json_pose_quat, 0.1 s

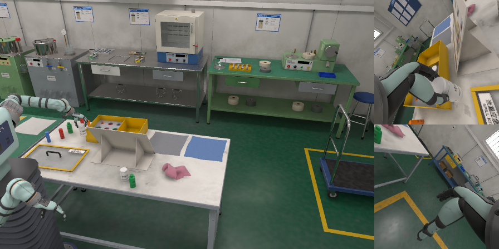R 407 -269 236, 0 0 -100, 100 0 0, 81, tips 13 -10 103, 18 89 104, 3 90 105. L 225 589 201, 0 -1 -100, -91 -41 0, 39, tips 12 -13 104, 18 -64 105, 3 -64 105. Base. Camera 1021 -1142 1232, -2 86 -50, 100 3 1
{"right": {"position": [0.407, -0.269, 0.236], "rotation": [0.001, -0.707, -0.707, 0.001], "gripper": 0.081, "thumb": [0.013, -0.010, 0.103], "index": [0.018, 0.089, 0.104], "middle": [0.003, 0.090, 0.105]}, "left": {"position": [0.225, 0.589, 0.201], "rotation": [0.002, 0.839, -0.545, 0.003], "gripper": 0.039, "thumb": [0.012, -0.013, 0.104], "index": [0.018, -0.064, 0.105], "middle": [0.003, -0.064, 0.105]}, "base": [0.000, 0.000, 0.000]}

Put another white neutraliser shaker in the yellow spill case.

{"right": {"position": [0.408, -0.269, 0.236]}, "left": {"position": [0.237, 0.624, 0.209], "rotation": [-0.002, 0.853, -0.523, 0.003], "gripper": 0.024, "thumb": [0.013, -0.033, 0.100], "index": [0.017, -0.052, 0.102], "middle": [0.004, -0.055, 0.102]}}
